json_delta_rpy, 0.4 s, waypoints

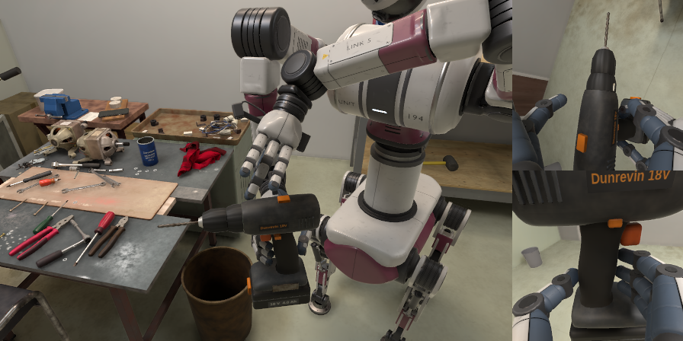R 655 -10 841, 72 68 -11, 69 -73 0, 42, tips 0 -31 145, 23 32 147, 0 29 146, -23 32 146. L 680 -61 972, 75 2 -66, -54 -55 -64, 76, tips 0 48 145, 23 -102 129, 0 -46 146, -23 -102 129. Camera 1054 256 1319, -65 -54 -53, -62 79 -4

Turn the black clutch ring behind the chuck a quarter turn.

{"right": {"position": {"x": -2.4, "y": -43.3, "z": -0.9}, "rotation": {"roll": 0.1, "pitch": -0.6, "yaw": -13.0}, "grip": 0.22, "thumb": {"thumb_x": 0.0, "thumb_y": 27.2, "thumb_z": -9.8}, "index": {"index_x": 0.0, "index_y": -17.1, "index_z": -4.0}, "middle": {"middle_x": 0.0, "middle_y": -14.3, "middle_z": -3.7}, "ring": {"ring_x": 0.0, "ring_y": -16.1, "ring_z": -3.8}}, "left": {"position": {"x": -39.9, "y": -1.3, "z": 34.1}, "rotation": {"roll": 0.1, "pitch": 0.0, "yaw": 0.0}, "thumb": {"thumb_x": 0.0, "thumb_y": 0.7, "thumb_z": -0.1}, "index": {"index_x": 0.0, "index_y": 0.1, "index_z": 0.0}, "middle": {"middle_x": 0.0, "middle_y": -0.4, "middle_z": 0.0}, "ring": {"ring_x": 0.0, "ring_y": 0.0, "ring_z": 0.1}}}
